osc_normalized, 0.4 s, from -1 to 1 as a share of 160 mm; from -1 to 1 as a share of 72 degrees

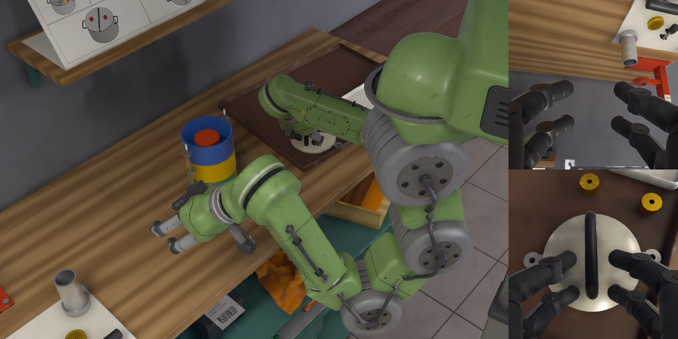R 494 -249 44, 4 -57 -82, -100 -8 0, 28, tips 19 -22 146, 18 22 146, -18 21 146, -18 -22 146. L 421 321 277, 75 1 -67, -2 100 0, 35, tips 18 26 147, 18 -26 146, -18 -26 146, -18 26 146. Base. Camera -103 784 997, 45 -59 -67, -83 -56 -6

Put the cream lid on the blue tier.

[0.002, -0.004, -0.006, 0.000, 0.000, 0.000, 0.67, 0.000, 0.026, 0.000, 0.000, -0.027, -0.001, 0.000, -0.027, -0.001, 0.000, 0.035, 0.000, 0.000, 0.000, 0.000, 0.000, 0.000, 0.000, 0.43, 0.000, 0.000, 0.000, 0.000, 0.000, 0.000, 0.000, 0.000, 0.000, 0.000, 0.000, 0.000, 0.000, 0.000, 0.000]
